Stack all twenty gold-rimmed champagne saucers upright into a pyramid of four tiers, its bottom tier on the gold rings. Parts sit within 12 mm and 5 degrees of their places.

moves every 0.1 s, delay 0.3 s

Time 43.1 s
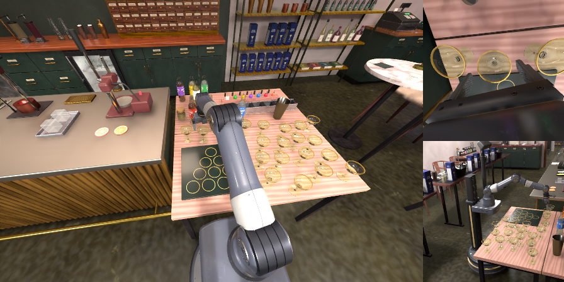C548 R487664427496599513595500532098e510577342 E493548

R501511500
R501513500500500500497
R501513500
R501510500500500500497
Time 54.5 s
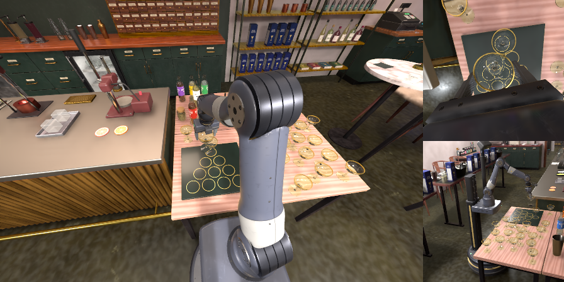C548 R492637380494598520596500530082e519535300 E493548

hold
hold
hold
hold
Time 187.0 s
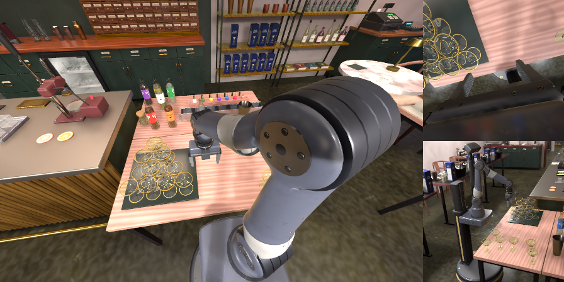C548 R495634339499600500599501512098e526527276 E493548

R552514502500505499500
R551514502501505500500
R551514502501505499500
R552514502500505499500
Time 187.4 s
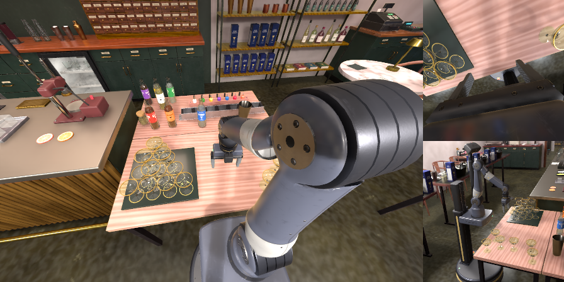C548 R518641339500600500600500504098e530527276 E493548

R552514503500506499500
R552514503500506499500
R552514503500505499500
R551516503500505499500
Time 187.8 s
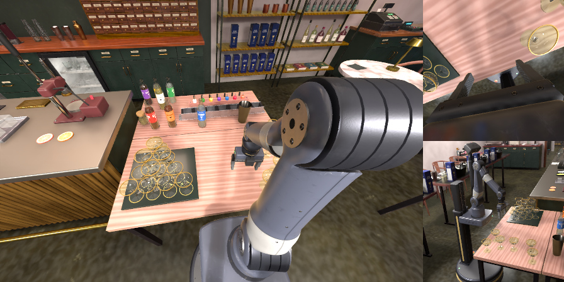C548 R540647339499600500600501496098e534527281 E493548

R548519503500505499500
R538523502500505499500
R527525502500505499500
R516521501500503499500
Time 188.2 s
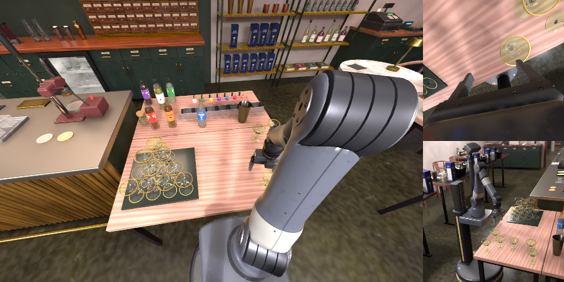C548 R562654340499600500599501488098e542530289 E493548

R508515501500502499500
R503508500
R501503500
hold
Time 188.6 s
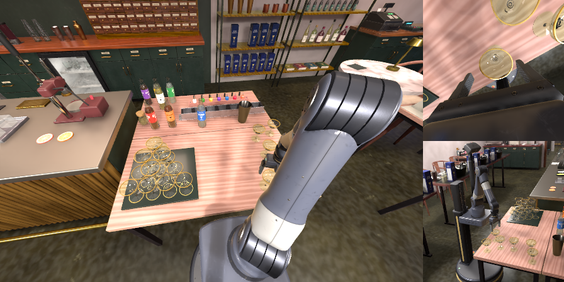C548 R575664340500600500598500482098e551535298 E493548

hold
hold
hold
hold
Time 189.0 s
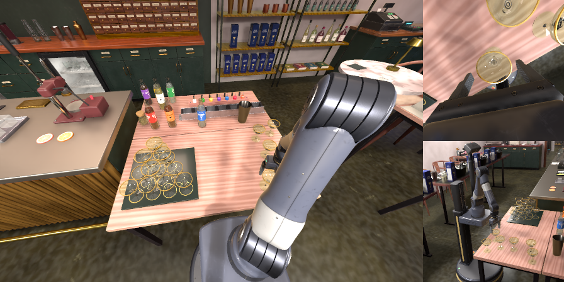C548 R576666340500600500598500481098e553536300 E493548

R499500500
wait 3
R500507498
R500513497500500500497
R501514498
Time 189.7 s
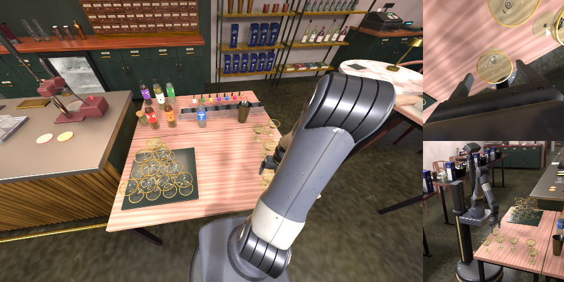C548 R575666340500600500598500481098e552536300 E493548

R500511499501500500497
R500506500
hold
hold
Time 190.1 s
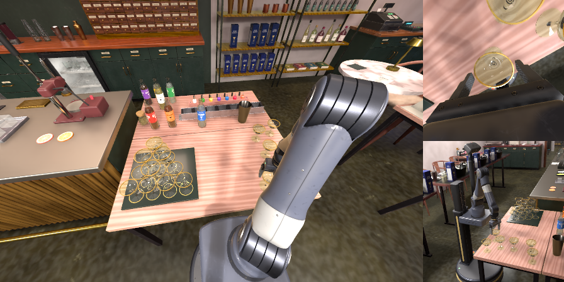C548 R576671339500600500598500481093e554538303 E493548

R500500499500500500497
hold
R500500499500500500497
hold
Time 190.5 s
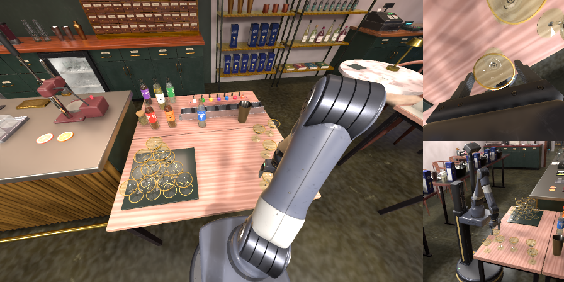C548 R576672339500600501598500481090e555539304 E493548

R500499500500500500497
hold
R500500500500500500497
hold
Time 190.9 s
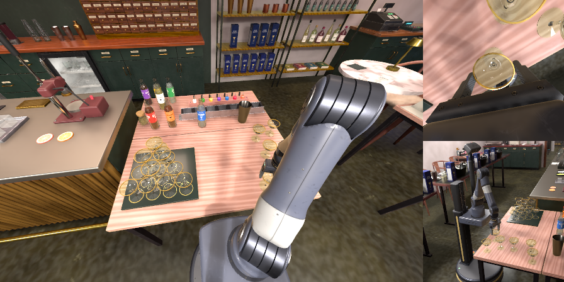C548 R576672339500600500598500481084e555539304 E493548

R500500500500500500497
hold
hold
hold
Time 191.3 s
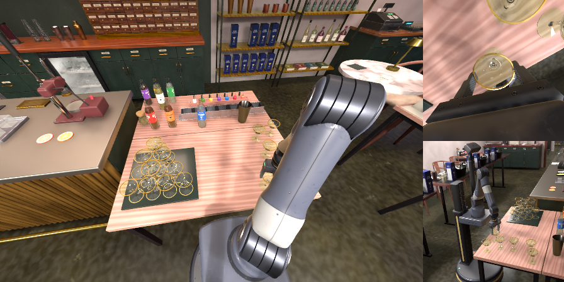C548 R576672339500600500598500481079e555539305 E493548

R500492499
R499483499
R495473499
R489465499
R477463499500501500500
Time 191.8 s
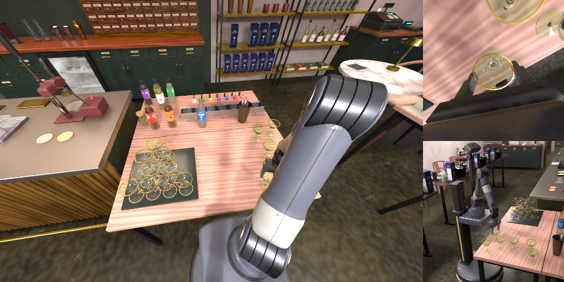C548 R576670339500600500598500481079e555538304 E493548

R465466498500502501500
R457471497500503501500
R454476497500504500500
R451478497499504500500
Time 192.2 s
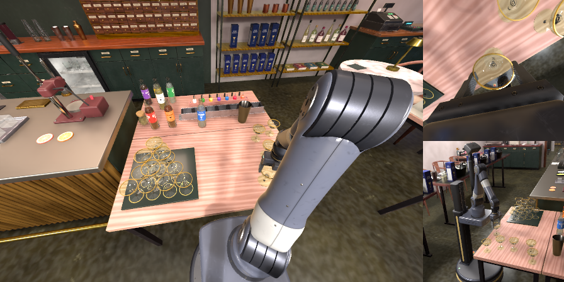C548 R568655339500600500598500480079e546532292 E493548

R451478498500504501500
R451478498500504501500
R451479498500504501500
R451479498500504501500
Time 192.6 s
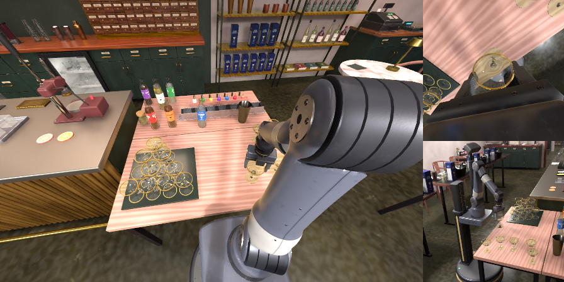C548 R548645339501600500597499474079e536527280 E493548

R451478498500505501500
R451478498500505500500
R452479498500504500500
R451478498500504501500
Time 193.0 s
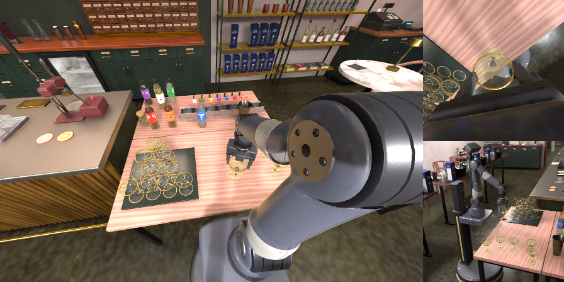C548 R526635338500600500595500468079e532526271 E493548

R451478499500504501500
R451478499499504501500
R450478498499504501500
R450478498500505501500
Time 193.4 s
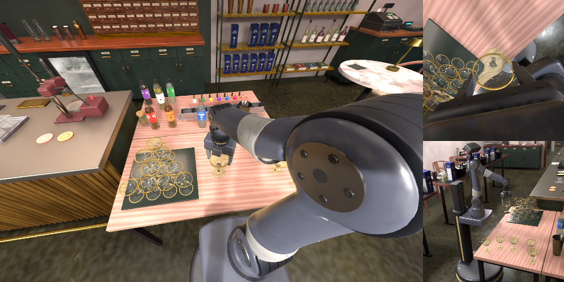C548 R505626337501600501592499462079e531526267 E493548

R451479499500505501500
R450480499500504501500
R450483498500504501500
R449487498500504500500
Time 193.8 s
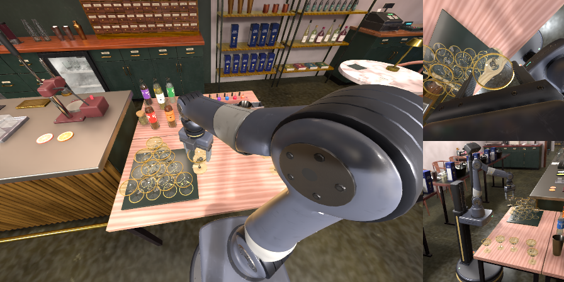C548 R483616337501600500590500456079e528526270 E493548

R448491498500504500500
R448495498500504501500
R448498497500504501500
R447499497500504501500
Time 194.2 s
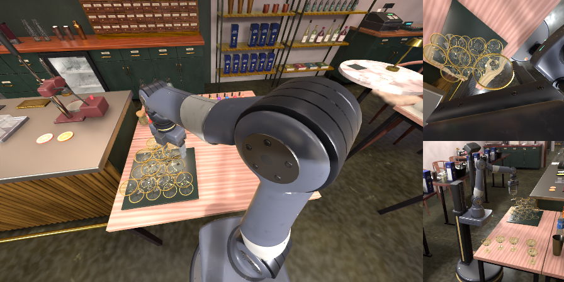C548 R461610336501600500587499450079e520528277 E493548

R447499498500504501500
R448498498500504501500
R450499497500504500500
R455503497500504500500
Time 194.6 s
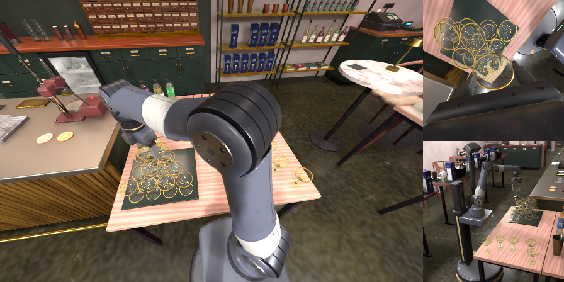C548 R438609335500600500583500445079e506532284 E493548

R464507498500504501500
R476507499500503501500
R486505500
R493502499500501501500
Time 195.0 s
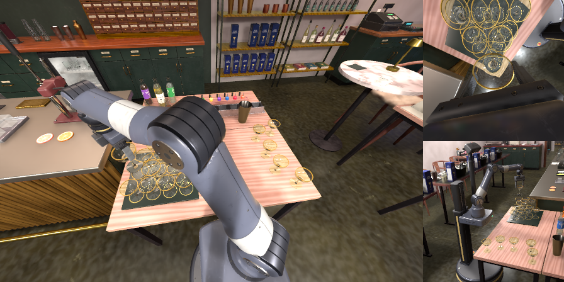C548 R417610335501600500580499440079e490541290 E493548

R498500499
hold
hold
hold
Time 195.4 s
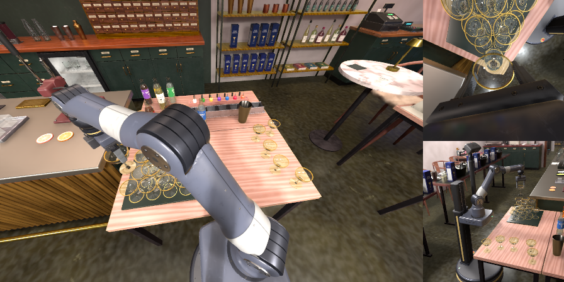C548 R410612334500600500578500438079e484546292 E493548

hold
R502499500
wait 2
R502499499
hold
R501500499
R501507500
R501515500
R501525500
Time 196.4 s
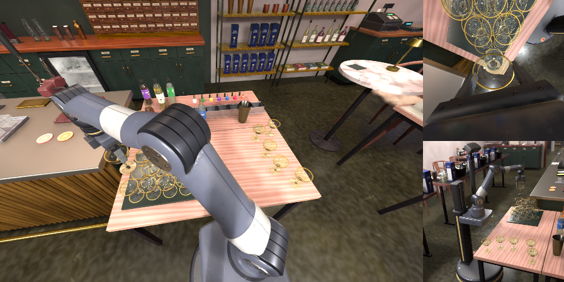C548 R411612335500600500578500438079e484545292 E493548

R501534499
R501542499
R501545500
R502538500
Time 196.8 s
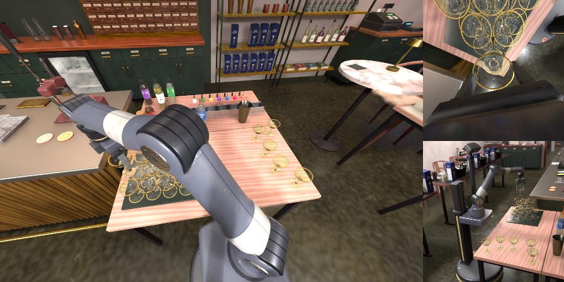C548 R411621335500600500578500438079e483546292 E493548

R502527499
R501516499
R501509500
R501505500
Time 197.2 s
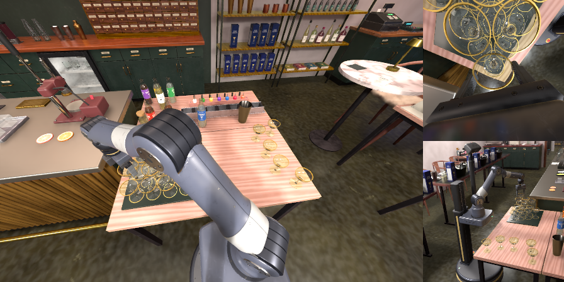C548 R411639335500600500578500438079e480550294 E493548

R501502499500500500512
R501500499
hold
hold
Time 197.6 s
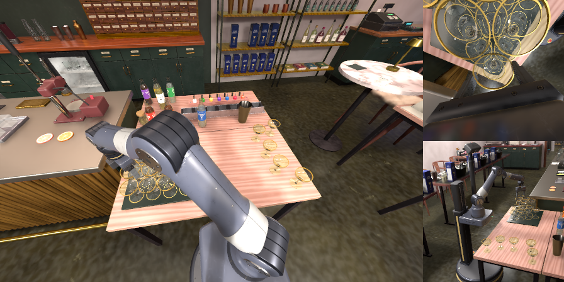C548 R411643335500600500578500438080e478551295 E493548

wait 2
R502492500
R503483500
R507472502
R515467504500499500507
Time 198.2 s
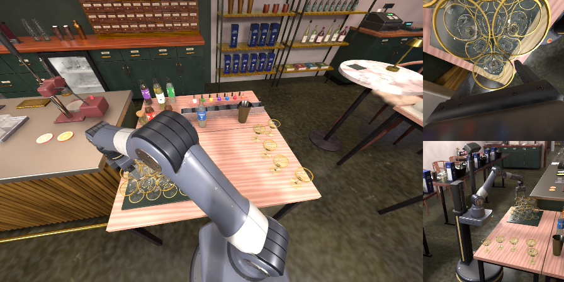C548 R411643335500600500578500438091e478551295 E493548

R530471510500498500500
R544482515500497500500
R552492517500495500500
R553497517500494500500
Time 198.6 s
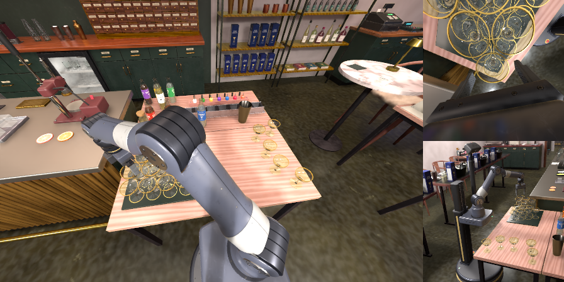C548 R414633336500600500579500438092e483547293 E493548

R554499518500494500500
R554499518500494499500
R554499518500493499500
R554500518500493500500
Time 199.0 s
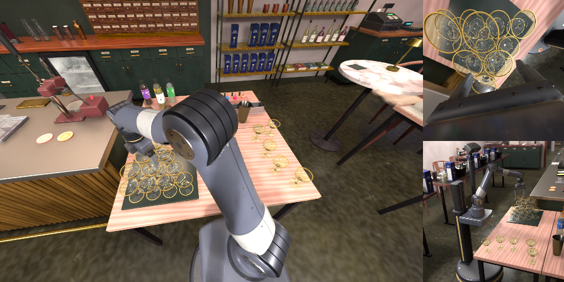C548 R434628342500600500583500444098e496539292 E493548

R553500518501493500500
R553500517501493499500
R554502518500493499500
R553504518500493500500
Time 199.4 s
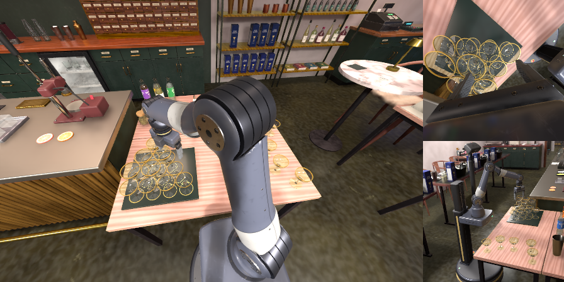C548 R458628350499600500588500452098e508534292 E493548

R553508518500493500500
R552510517500493500500
R552512517500493499500
R551513517501493499500
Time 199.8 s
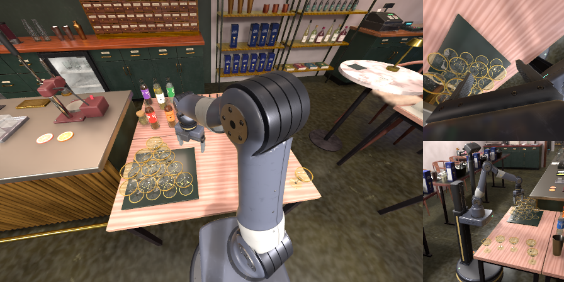C548 R480629358500600500592500462098e517532291 E493548

R552513518501493499500
R551512517500493500500
R551513517500493500500
R551513518501493499500
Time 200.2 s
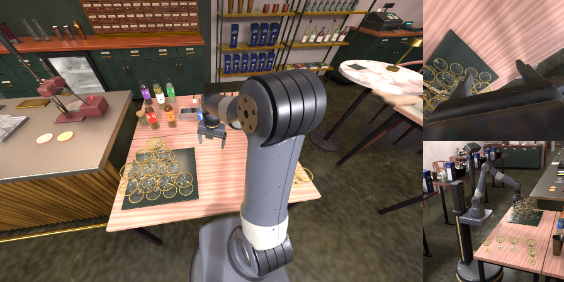C548 R503635365500600500596500472098e523532295 E493548

R552513518501493499500
R551512517500493500500
R552513518500493500500
R551513518501493499500
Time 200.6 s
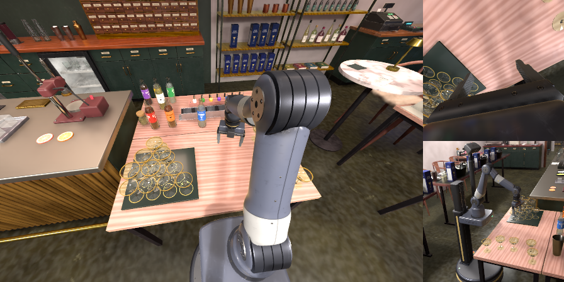C548 R526641372500600500598500483098e530534302 E493548

R551513518501493499500
R551512517500493499500
R551512517500493500500
R551513517500493500500
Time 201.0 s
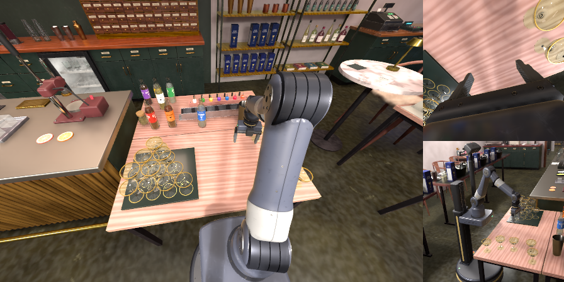C548 R548646380499600500600501493098e539539311 E493548

R550515517501493499500
R548517517501493499500
R538521513500494500500
R527524509500495500500
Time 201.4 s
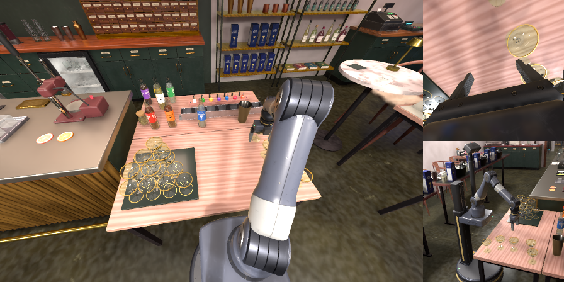C548 R571652387499600499600501504098e549547320 E493548

R516521505501496499500
R508515502501497499500
R503508500
hold
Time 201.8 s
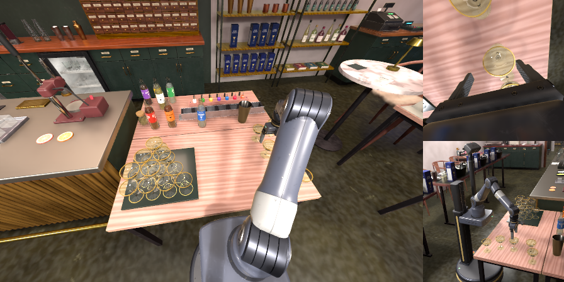C548 R588661393499600499599501514098e559557327 E493548

hold
R499499499
hold
hold
hold
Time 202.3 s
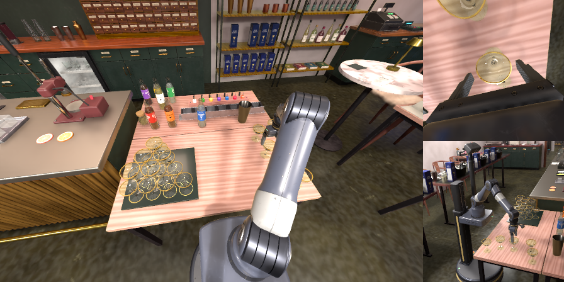C548 R590666394500600500599500516098e561560329 E493548

hold
hold
R499499498
hold
R499499499
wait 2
R500507498
R501514497500499500497
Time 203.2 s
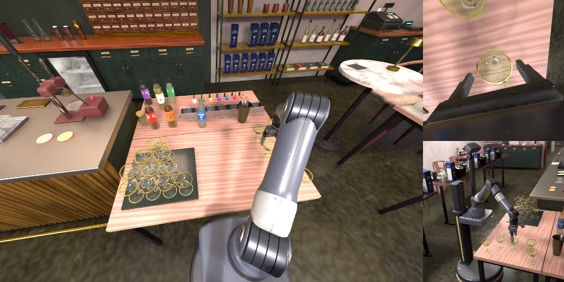C548 R589666393500600500599500516098e560560329 E493548

R501515497
R501511498500500500497
R500505499
R500501500
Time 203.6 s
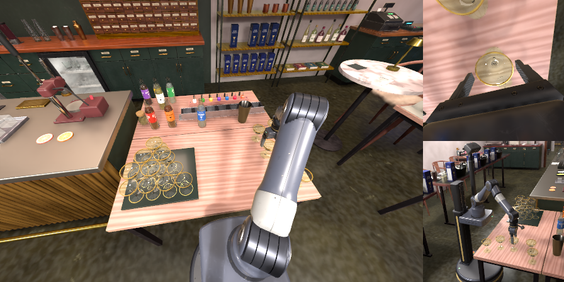C548 R590670393500600500599500517095e561561330 E493548

hold
R500499499500500500497
hold
R500499499500500500497
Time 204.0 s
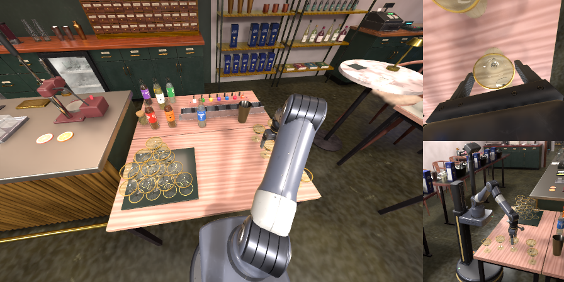C548 R590672393500600500599500517093e561563331 E493548

hold
R500500499500500500497
hold
R500499499501500500497
